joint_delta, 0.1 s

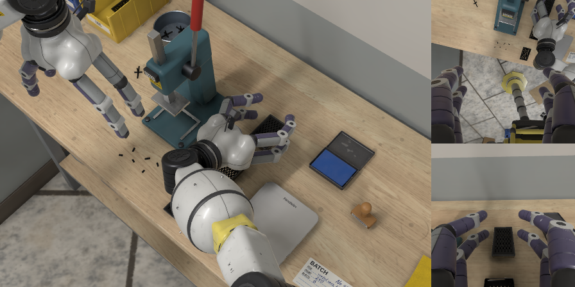R joints 109 -4 -128 70 -131 64 20, 1051 -3 981, 89 -20 -40, -22 -98 0, 80, tips 29 -53 235, 29 52 235, -29 52 235, -29 -53 235. L joints 132 25 -106 67 -56 107 -48, 731 265 1311, 0 0 -100, 0 -100 0, 202, tips 29 117 235, 29 -117 235, -29 -117 235, -29 117 235. Torso joints 559. Camera 248 -438 2364, 41 32 -85, 50 -86 -9

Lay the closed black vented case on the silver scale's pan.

R495499498498496499503501t500500500i500500500m500500500r500499500 L500500500499500500500500
